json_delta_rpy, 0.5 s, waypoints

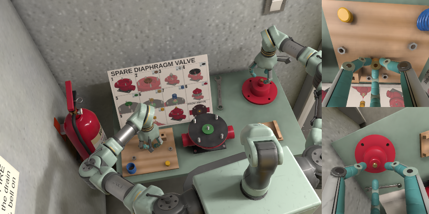R 603 -375 117, 0 0 -100, -49 87 0, 49, tips 0 -32 146, 28 17 146, -28 16 146. L 488 197 30, 0 0 -100, -39 92 0, 21, tips 0 19 147, 16 -9 147, -15 -9 146. Camera -220 238 1307, 57 -9 -82, -29 -95 -10

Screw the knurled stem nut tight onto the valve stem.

{"right": {"position": {"x": -0.2, "y": 0.0, "z": 0.2}, "thumb": {"thumb_x": 0.0, "thumb_y": -0.1, "thumb_z": 0.0}, "index": {"index_x": 0.0, "index_y": 0.2, "index_z": -0.1}, "middle": {"middle_x": -0.1, "middle_y": 0.0, "middle_z": -0.1}}, "left": {"position": {"x": -2.2, "y": -11.6, "z": 108.3}, "rotation": {"roll": 0.0, "pitch": -0.1, "yaw": -0.5}, "grip": 0.04, "thumb": {"thumb_x": 0.0, "thumb_y": -13.0, "thumb_z": -6.1}, "index": {"index_x": -15.0, "index_y": 10.0, "index_z": -9.0}, "middle": {"middle_x": 14.0, "middle_y": 9.0, "middle_z": -8.0}}}
